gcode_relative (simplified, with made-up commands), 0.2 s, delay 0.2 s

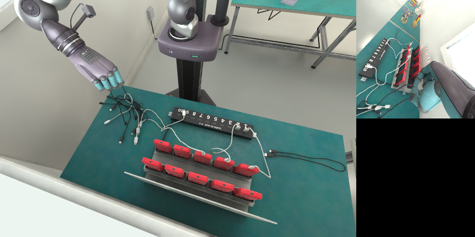R 493 -88 355, 7 7 -100, 26 96 9, 0, tips 18 36 106, 20 48 107, 7 45 63, -10 43 56, -22 42 51. Base. Camera 736 211 754, -42 -18 -89, -29 96 -6

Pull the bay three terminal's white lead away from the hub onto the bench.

G91 G1 X37.9 Y-8.8 Z-5.1 A-0.5 B-1.0 C-3.4 S0.4
